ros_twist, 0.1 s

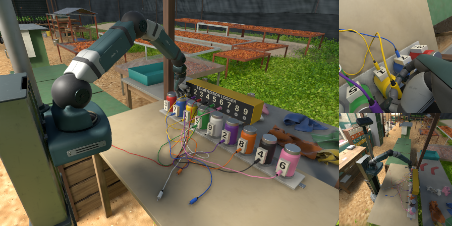R 678 226 1073, 48 -45 -75, -18 79 -58, 0, tips 19 35 105, 19 58 107, 6 40 64. Base. Camera 5 -672 1540, 46 76 -46, 85 -52 0

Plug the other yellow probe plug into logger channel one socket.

twist: {linear: {x: 0.021, y: -0.003, z: 0.002}, angular: {x: -0.01, y: 0.02, z: 0.05}}
gripper: {position: 0.000}
thumb: {thumb_x: 0.000, thumb_y: 0.000, thumb_z: 0.000}
index: {index_x: 0.000, index_y: 0.000, index_z: 0.000}
middle: {middle_x: 0.000, middle_y: 0.000, middle_z: 0.000}
cmd_vel: {linear: {x: 0.000, y: 0.000}, angular: {z: 0.00}}
